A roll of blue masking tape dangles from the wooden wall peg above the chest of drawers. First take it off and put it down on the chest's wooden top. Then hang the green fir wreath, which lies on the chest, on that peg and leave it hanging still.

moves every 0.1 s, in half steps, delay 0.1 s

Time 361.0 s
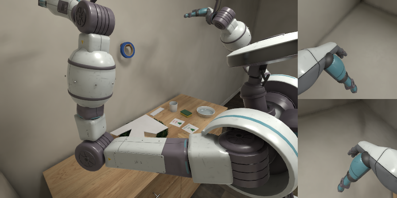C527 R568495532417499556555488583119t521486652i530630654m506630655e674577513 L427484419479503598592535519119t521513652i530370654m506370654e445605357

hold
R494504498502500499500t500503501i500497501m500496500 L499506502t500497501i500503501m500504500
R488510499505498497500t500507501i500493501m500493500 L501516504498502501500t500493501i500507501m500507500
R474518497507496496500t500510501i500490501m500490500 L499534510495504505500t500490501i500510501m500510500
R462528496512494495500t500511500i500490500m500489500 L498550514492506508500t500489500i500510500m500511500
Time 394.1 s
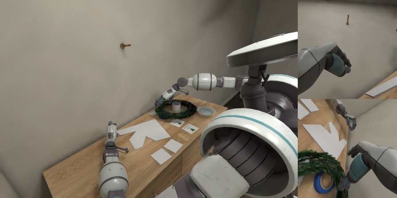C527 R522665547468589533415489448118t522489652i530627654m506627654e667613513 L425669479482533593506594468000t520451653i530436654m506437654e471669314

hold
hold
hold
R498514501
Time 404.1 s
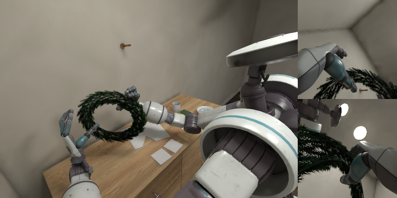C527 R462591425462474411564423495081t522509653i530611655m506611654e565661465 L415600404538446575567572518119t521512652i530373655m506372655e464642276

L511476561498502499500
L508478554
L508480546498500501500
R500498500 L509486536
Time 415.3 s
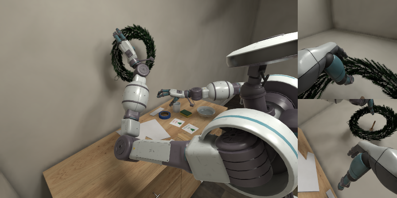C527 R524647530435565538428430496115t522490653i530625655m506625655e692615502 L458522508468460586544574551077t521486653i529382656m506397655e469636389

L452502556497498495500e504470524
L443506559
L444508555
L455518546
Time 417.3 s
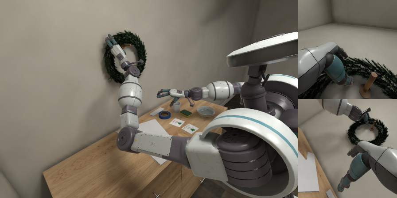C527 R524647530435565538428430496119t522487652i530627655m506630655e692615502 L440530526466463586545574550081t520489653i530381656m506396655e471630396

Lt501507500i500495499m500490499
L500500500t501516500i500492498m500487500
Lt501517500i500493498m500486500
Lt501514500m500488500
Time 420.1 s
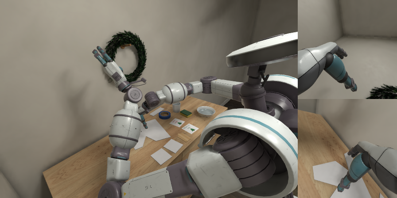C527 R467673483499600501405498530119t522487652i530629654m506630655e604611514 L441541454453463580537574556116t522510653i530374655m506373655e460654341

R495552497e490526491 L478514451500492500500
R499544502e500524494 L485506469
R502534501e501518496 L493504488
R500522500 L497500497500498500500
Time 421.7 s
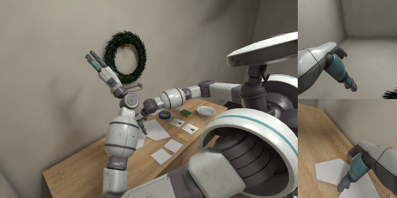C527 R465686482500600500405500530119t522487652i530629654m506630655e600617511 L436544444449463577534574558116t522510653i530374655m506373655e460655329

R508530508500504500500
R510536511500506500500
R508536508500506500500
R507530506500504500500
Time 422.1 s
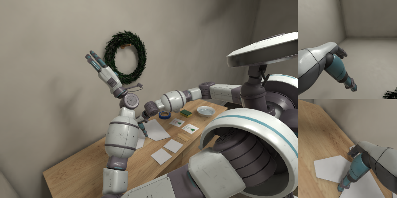C527 R467693484500600500406500534119t522487652i530629654m506630655e602622510 L436544444449463577534574558116t522510653i530374655m506373655e460655328

R503520503
R502516501
R500510500e498498499
R500506500
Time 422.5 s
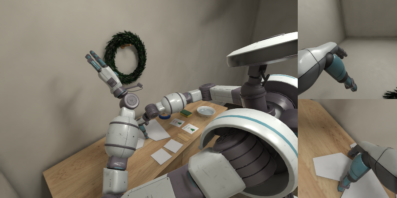C527 R468697485500600500406500535119t522487652i530629654m506630655e602624510 L436544444449463577534574558116t522510653i530374655m506373655e460655328

R498502499
hold
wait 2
Rt500507501i500496501m500497500
Rt500509501i500495501m500495500
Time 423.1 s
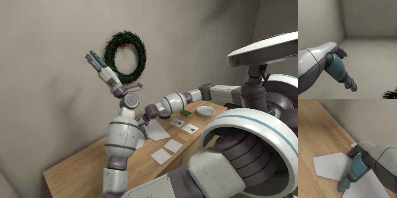C527 R468698484500600500406500535119t522487652i530629654m506630655e602623510 L436544444449463577534574558116t522510653i530374655m506373655e460655328

Ri500496500
Rt499506500i500501499m500495500
Rt500506500m500495500
Rt500506500m500495500
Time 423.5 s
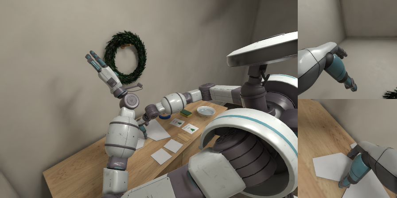C527 R468697484500600500406500535105t522496653i529619657m506625655e602623510 L436544444449463577534574558116t522510653i530374655m506373655e460655328

Rt500506500m500495500
Rt500506500m500495500
Rt500506500i500509497m500495500
Rt500506500m500495500
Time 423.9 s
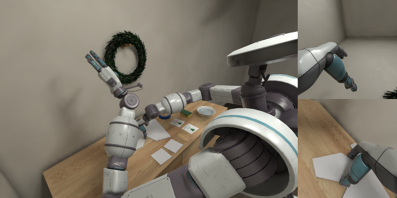C527 R468697484500600500406500535095t522503653i529618657m506618655e602623510 L436544444449463577534574558116t522510653i530374655m506373655e460655328

Rt500505500m500495500
Rt500505500m500495500
Rt500500501m500495500
Rt500503500i501504499m500499500
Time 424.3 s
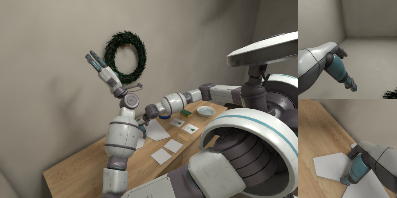C527 R468697484500600500406500535090t522508653i529622656m506614654e602623510 L436544444449463577534574558116t522510653i530374655m506373655e460655328

Rt500507500i500502500m500498500
hold
R500500500500498500500
R499500498500496500500
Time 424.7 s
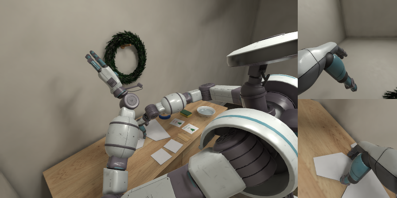C527 R468697484500600500406500535089t522509653i529624655m506615655e602623510 L436544444449463577534574558116t522510653i530374655m506373655e460655328

R497500495500492500500
R498500493500484500500
R496500491500480500500
R496500491500478500500
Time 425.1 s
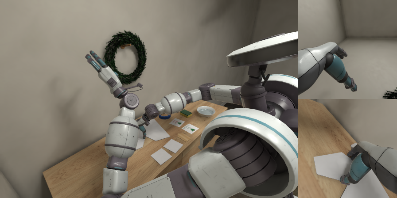C527 R467697483500600500404500528089t522510653i529624655m506615655e602623510 L436544444449463577534574558116t522510653i530374655m506373655e460655328

R495500488500478500500
R494500490500480500500
R496500491500484500500
R498500493499488502500
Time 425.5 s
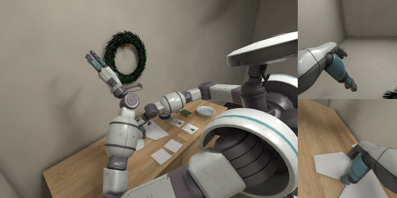C527 R466697481500600500401500511088t522511653i529624655m506615655e601621510 L436544444449463577534574558116t522510653i530374655m506373655e460655328

R499500498500492500500
hold
hold
hold
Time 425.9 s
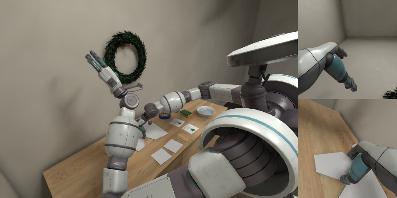C527 R466697480500600501400500506088t522511653i529624655m506615655e601620510 L436544444449463577534574558116t522510653i530374655m506373655e460655328

Rt500501501m500498500
Rt499493501i500501500m500503500
Rt500488501m500509500
Rt500484500m500511500
Rt500483498
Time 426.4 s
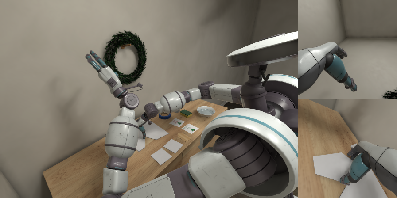C527 R466697480500600500400500506096t521505654i529625655m506618655e601620510 L436544444449463577534574558116t522510653i530374655m506373655e460655328

Rt500487497
R500498500t500491498
R500492500t500499500e499490504
R500484500t500503501e501486504
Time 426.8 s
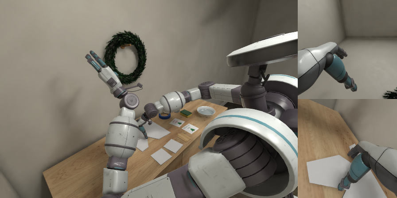C527 R466697480500600500400500506117t521488652i529625655m506625655e601620510 L436544444449463577534574558116t522510653i530374655m506373655e460655328

R501474498e503486505
R502462499e507482506
R508456500499502502500e510480509 L500500500
R518448503503508505500e524478513
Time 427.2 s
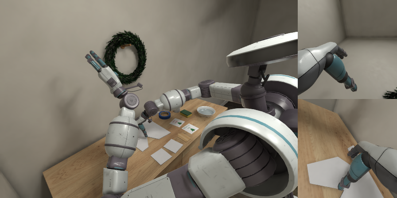C527 R466692480500600500400500506115t521490653i529625655m506625655e601617511 L436544444449463577534574558116t522510653i530374655m506373655e460655329

R532442504505512505500
R544432506506516510500
R560430508509520513500
R568430508511524513500e570484517
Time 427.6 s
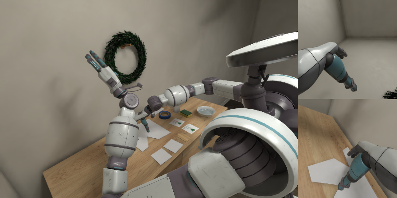C527 R472679481495600504401494515115t521490653i529625655m506625655e609613515 L436544444449463577534574558116t522510653i530374655m506373655e460655329

R570428508511526513500e565482513
R569428506511526513500e561484510
R569428506511526513500e558484507
R564432507511524511500e550484505
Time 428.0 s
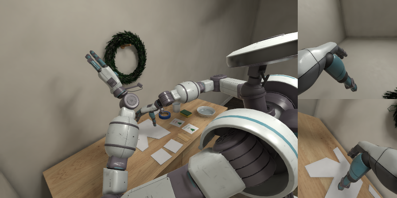C527 R487663483485598514407482532115t521490653i529625655m506625655e625610518 L436544444449463578534574558116t522510653i530374655m506373655e459655329

R558440507510522509500e540486505
R544456506507516506500e528488503
R530472504505512505500e518492503
R516482502
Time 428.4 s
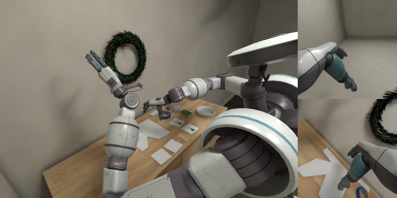C527 R499650485480595523415471544115t521490653i529625655m506625655e634607518 L437544444449463578534574558116t522510653i530374655m506373655e460655329

hold
R500498500
hold
hold
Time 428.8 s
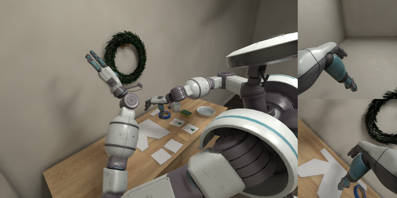C527 R501647486479595525417470546115t521490653i529625655m506625655e635606519 L436544444449463577534574558116t522510653i530374655m506373655e459655329

R508516502501498504500
R520534503504494509500
R536558505504488516500
R546574506503484519500e600540481
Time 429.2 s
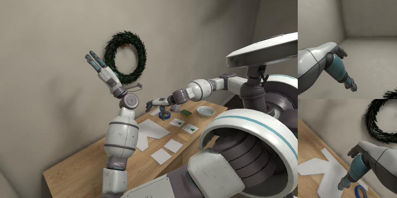C527 R503652486474593526417465543115t521490653i529625655m506626655e640609518 L436544444449463578534574558116t522510653i530374655m506373655e459655329

R552584506505484522500e608540475
R548584505505482522500e603540470
R538582504503484519500e582538470
R526576505501490513500
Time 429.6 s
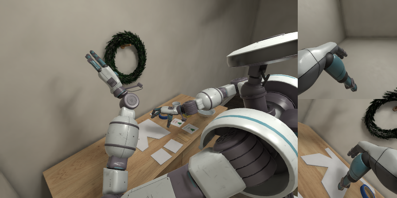C527 R513669487457587524419451532115t521490653i529625655m506626655e661617513 L437543444449463578534574558116t522510653i530374655m506373655e460655328

R509566505500494506500
R497558503
R491550502
R494540500
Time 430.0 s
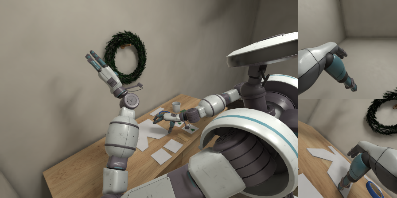C527 R514683488452585523420447528115t521490653i529625655m506626655e668625509 L436544444449463578534574558116t522510653i530374655m506373655e460655329

R496528501e492512498
R495518503e492506500
R489510503e487506501
R484506504e485506502
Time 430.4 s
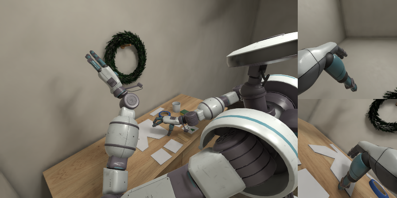C527 R513688488452585523420447528115t521490653i529625655m506626655e666628509 L436543444449463577534574558116t522510653i530374655m506373655e460655329

R480502505e482504504
R480498507e481504503
R480498505e481502503
R482500506
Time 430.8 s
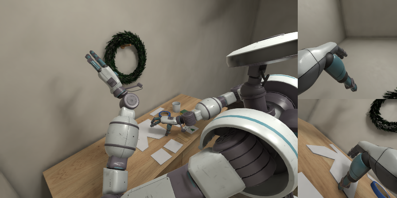C527 R508689489452585523420447528115t521490653i529625655m506626655e661629509 L436544444449463577534574558116t522510653i530374655m506373655e460655329

R484500504
R491500502
R496500501
hold
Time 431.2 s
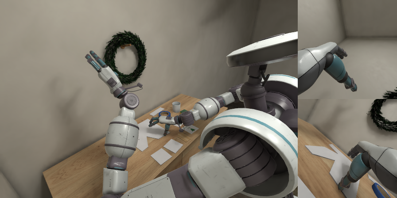C527 R506689490452585523420447528115t521490653i529625655m506626655e659630510 L436544444449463577534574558116t522510653i530374655m506373655e460655329

hold
R507498498
R513496497
R518498496
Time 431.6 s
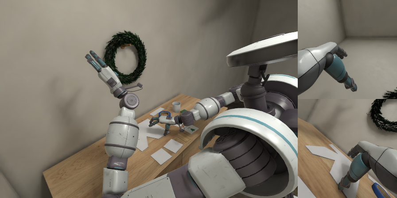C527 R507688490452585523420447528115t521490653i529625655m506626655e660630509 L436544444449463577534574558116t522510653i530374655m506373655e460655329

R518502494
R512508495
R502510499
R495508503
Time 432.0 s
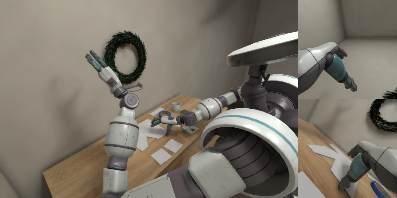C527 R509689489452585523420447528115t521490653i529625655m506626655e663630509 L436543444449463577534574558116t522510653i530374655m506373655e460655328

R491504504
R486504505
R482504506t500502501
R484504506
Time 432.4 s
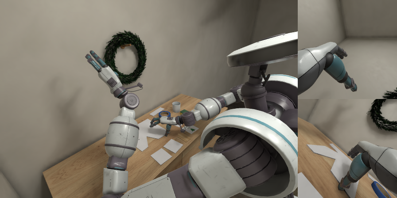C527 R508689489453585523419448528115t521489653i529625655m506626655e661630509 L437543444449463577534574558116t522510653i530374655m506373655e460655329

R484504504
R486502505t501503501e487502503
R489502503
hold
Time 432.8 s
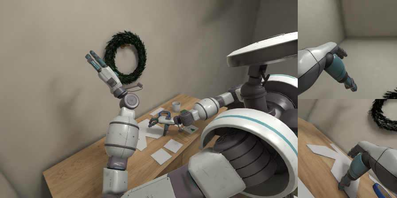C527 R505690490453585523419448528114t521491653i529625655m506626655e658630510 L436544444449463577534574558116t522510653i530374655m506373655e460655329

hold
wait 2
R499496502t502501500
R499490502
R502478501t500499500
